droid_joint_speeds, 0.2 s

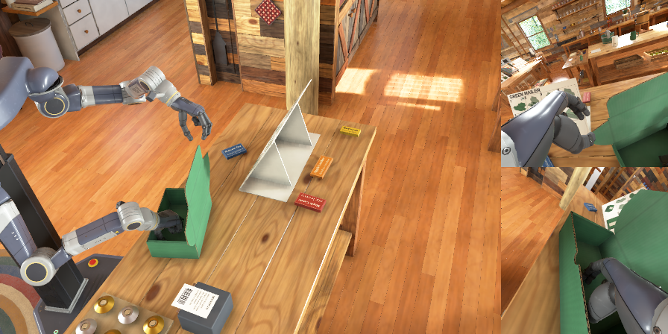R joints 25 38 -54 80 50 -70 -33, 523 -41 18, 1 0 -100, 48 88 1, 43, tips 14 18 124, 24 76 126, 7 77 126, -10 40 66, -22 39 60. L joints 43 73 -57 92 55 -75 45, 607 170 285, 17 -33 -93, -99 -7 -15, 32, tips 15 -23 124, 23 -70 125, 6 -70 125, -10 -40 66, -22 -39 60. Torso joints 566. Base. Camera 1070 -938 1169, -19 73 -66, 98 18 -9

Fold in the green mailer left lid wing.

[0.01, 0.00, 0.00, 0.01, 0.00, 0.00, 0.00, 0.53, 0.000, 0.000, 0.000, 0.000, 0.000, 0.000, 0.000, 0.000, 0.000, 0.000, 0.000, 0.000, 0.000, 0.000, 0.000, -0.29, 0.14, -0.11, -0.16, -0.30, -0.02, 0.39, 0.66, 0.000, 0.000, 0.000, 0.000, 0.000, 0.000, 0.000, 0.000, 0.000, 0.000, 0.000, 0.000, 0.000, 0.000, 0.000, -0.001, 0.000, 0.000, 0.00]
